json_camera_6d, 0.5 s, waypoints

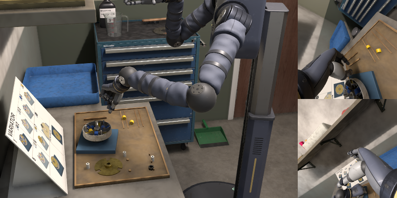R -35 -401 1496, -32 54 -78, -94 -30 17, 96, tips 15 -12 123, 21 106 124, 4 106 125, -13 107 122, -28 104 102. L -160 37 1528, -35 86 38, 30 49 -82, 7, tips 15 -31 124, 16 -63 125, 7 -44 73, -10 -40 65, -22 -39 59. Camera 1769, 0 -88 -47
{"right": {"position": [-0.035, -0.401, 1.496], "rotation": [0.143, -0.786, -0.602, -0.936, -0.304, 0.175], "gripper": 0.096, "thumb": [0.015, -0.012, 0.123], "index": [0.021, 0.106, 0.124], "middle": [0.004, 0.106, 0.125], "ring": [-0.013, 0.107, 0.122], "little": [-0.028, 0.104, 0.102]}, "left": {"position": [-0.160, 0.037, 1.528], "rotation": [0.888, 0.172, 0.427, 0.301, 0.487, -0.820], "gripper": 0.007, "thumb": [0.015, -0.031, 0.124], "index": [0.016, -0.063, 0.125], "middle": [0.007, -0.044, 0.073], "ring": [-0.010, -0.040, 0.065], "little": [-0.022, -0.039, 0.059]}}

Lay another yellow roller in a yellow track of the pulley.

{"right": {"position": [-0.035, -0.401, 1.496], "rotation": [0.143, -0.786, -0.602, -0.936, -0.305, 0.175], "gripper": 0.096, "thumb": [0.015, -0.012, 0.123], "index": [0.021, 0.106, 0.124], "middle": [0.004, 0.106, 0.125], "ring": [-0.013, 0.107, 0.122], "little": [-0.028, 0.104, 0.102]}, "left": {"position": [-0.106, 0.040, 1.630], "rotation": [0.875, 0.340, 0.345, 0.139, 0.506, -0.851], "gripper": 0.007, "thumb": [0.015, -0.031, 0.124], "index": [0.016, -0.062, 0.125], "middle": [0.007, -0.044, 0.074], "ring": [-0.010, -0.040, 0.066], "little": [-0.022, -0.039, 0.059]}}
